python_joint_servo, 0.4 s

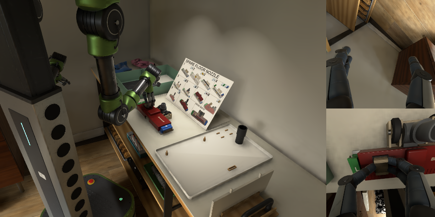R joints -2 -5 111 31 -86 124, 456 -156 839, -2 -5 -100, -47 -88 5, 23, tips 0 -18 143, 12 22 145, -12 22 145. L joints 33 -23 128 -28 -110 -35, 280 427 853, 33 35 -88, -94 6 -34, 126, tips 0 75 145, 12 -74 147, -12 -74 147. Torso joints 639. Base. Camera -496 -797 1529, 74 41 -53, 50 -86 2
right.servo_j([-0.042, -0.081, 1.940, 0.546, -1.499, 2.159])
right.gripper.move(0.023)
right.move_thumb(0.000, -0.018, 0.143)
right.move_index(0.012, 0.022, 0.145)
right.move_middle(-0.012, 0.022, 0.145)
left.servo_j([0.584, -0.400, 2.229, -0.493, -1.924, -0.610])
left.gripper.move(0.126)
left.move_thumb(0.000, 0.075, 0.145)
left.move_index(0.012, -0.074, 0.147)
left.move_middle(-0.012, -0.074, 0.147)
torso.move(0.639)
base.move(0.000, 0.000, 0.000)

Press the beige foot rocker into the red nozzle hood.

right.servo_j([-0.040, -0.081, 1.963, 0.548, -1.522, 2.171])
right.gripper.move(0.009)
right.move_thumb(0.000, 0.009, 0.129)
right.move_index(0.012, -0.003, 0.136)
right.move_middle(-0.012, -0.004, 0.136)
left.servo_j([0.585, -0.400, 2.234, -0.494, -1.928, -0.613])
torso.move(0.638)
